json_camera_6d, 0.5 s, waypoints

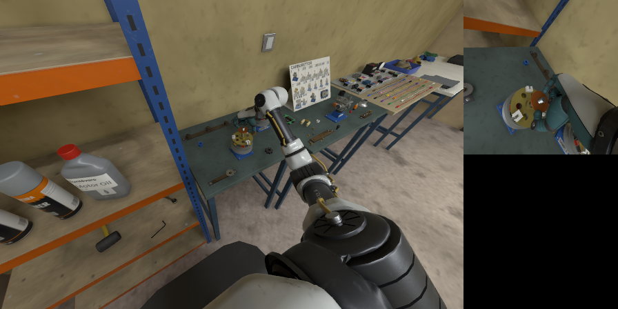R 57 -115 744, -3 65 76, -87 -39 29, 26, tips 16 19 106, 16 76 108, 6 44 64, -10 42 58, -22 41 52. Base. Head -31 46. Camera 611, 1 -68 -73
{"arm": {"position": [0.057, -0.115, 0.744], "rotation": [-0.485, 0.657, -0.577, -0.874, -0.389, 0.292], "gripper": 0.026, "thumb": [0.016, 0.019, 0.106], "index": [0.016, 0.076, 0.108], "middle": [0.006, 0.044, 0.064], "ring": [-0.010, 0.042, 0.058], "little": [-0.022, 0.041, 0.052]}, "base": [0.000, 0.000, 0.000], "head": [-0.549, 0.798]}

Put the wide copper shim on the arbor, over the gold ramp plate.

{"arm": {"position": [0.057, -0.112, 0.748], "rotation": [-0.478, 0.671, -0.567, -0.877, -0.396, 0.271], "gripper": 0.011, "thumb": [0.017, 0.023, 0.106], "index": [0.017, 0.072, 0.107], "middle": [0.006, 0.044, 0.065], "ring": [-0.010, 0.041, 0.058], "little": [-0.021, 0.040, 0.053]}, "base": [0.000, 0.000, 0.000], "head": [-0.548, 0.798]}
